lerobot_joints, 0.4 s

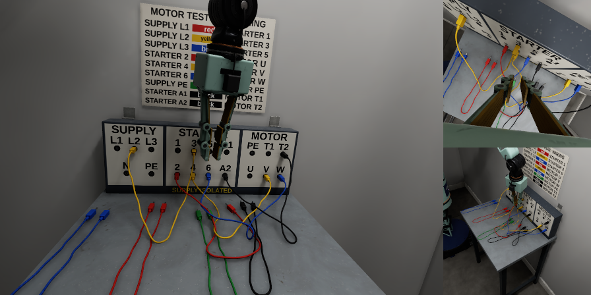R joints 36 42 100 14 38 -91, 708 -430 180, 10 11 -99, 70 -72 -1, 22. Torso joints 201. Base. Camera 155 -617 337, 93 27 -24, 29 -95 7
{"j1.pos": 35.9, "j2.pos": 42.5, "j3.pos": 99.6, "j4.pos": 13.9, "j5.pos": 37.9, "j6.pos": -91.1, "grip.pos": 13, "t1.pos": 200.9, "forward.pos": 0.0, "left.pos": 0.0, "turn_left.pos": 0.0}

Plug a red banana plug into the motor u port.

{"j1.pos": 38.7, "j2.pos": 48.7, "j3.pos": 97.5, "j4.pos": 14.6, "j5.pos": 34.1, "j6.pos": -98.0, "grip.pos": 13, "t1.pos": 200.9, "forward.pos": 0.1, "left.pos": 0.0, "turn_left.pos": 0.0}
